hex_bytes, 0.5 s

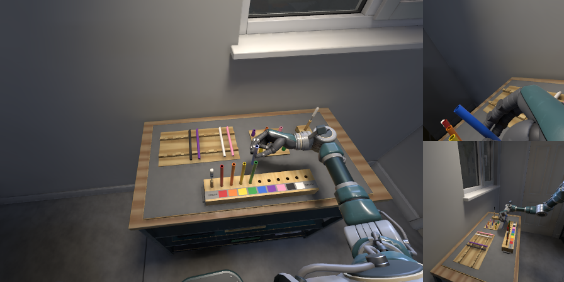R 151 538 366, -77 36 -52, -60 -14 79, 6, tips 15 36 124, 24 57 125, 6 57 126, -10 42 56, -22 41 51. Base. Head -10 52. Camera 715, 0 79 61, 100 0 0

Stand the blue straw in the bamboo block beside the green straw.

88558B7F0685A719EFFFF7F37F77FD8008008008008008008068137EC800800800800800800800800
